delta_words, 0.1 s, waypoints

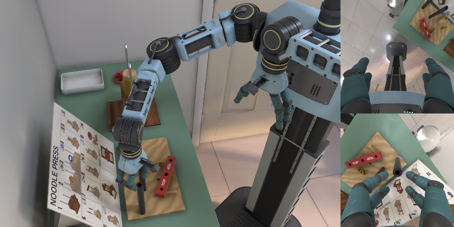R -104 881 592, 0 100 0, -51 0 -86, 35, tips 18 -25 131, 19 26 131, -19 26 131, -19 -25 131. L 246 611 633, 0 100 0, -70 0 71, 112, tips 19 66 131, 19 -66 131, -19 -66 131, -19 66 131. Base. Camera 1083, 1 71 71, 100 -1 0

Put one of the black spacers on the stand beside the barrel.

R down 14 ccw 1 open 1t500499501i500500500m500500499r500500500 L right 0 tipaway 0 B500500500
